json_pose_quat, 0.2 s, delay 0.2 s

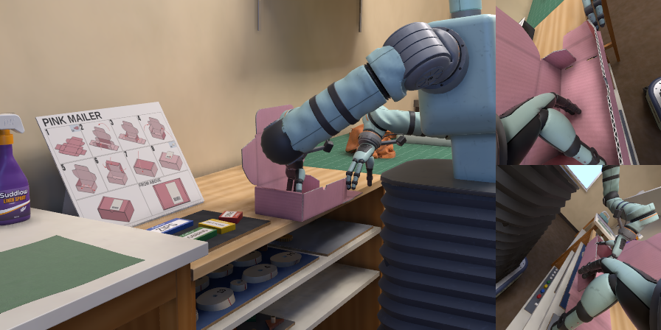R 353 -219 798, 1 9 -100, 12 99 9, 81, tips 12 -10 103, 18 88 104, 4 89 105. L 429 21 791, -17 34 -92, -57 73 37, 78, tips 13 10 103, 17 -75 107, 4 -86 105. Base. Camera -341 1462 1196, 52 -83 -19, -85 -53 0
{"right": {"position": [0.353, -0.219, 0.798], "rotation": [0.003, 0.061, 0.997, 0.046], "gripper": 0.081, "thumb": [0.012, -0.010, 0.103], "index": [0.018, 0.088, 0.104], "middle": [0.004, 0.089, 0.105]}, "left": {"position": [0.429, 0.021, 0.791], "rotation": [0.027, 0.312, -0.930, -0.192], "gripper": 0.078, "thumb": [0.013, 0.010, 0.103], "index": [0.017, -0.075, 0.107], "middle": [0.004, -0.086, 0.105]}, "base": [0.000, 0.000, 0.000]}

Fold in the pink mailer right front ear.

{"right": {"position": [0.398, -0.179, 0.796], "rotation": [-0.016, 0.064, 0.997, 0.044], "index": [0.018, 0.089, 0.104], "middle": [0.003, 0.089, 0.106]}, "left": {"position": [0.427, 0.023, 0.779], "rotation": [0.039, 0.307, -0.927, -0.212], "gripper": 0.081, "index": [0.018, -0.088, 0.104], "middle": [0.007, -0.113, 0.097]}}
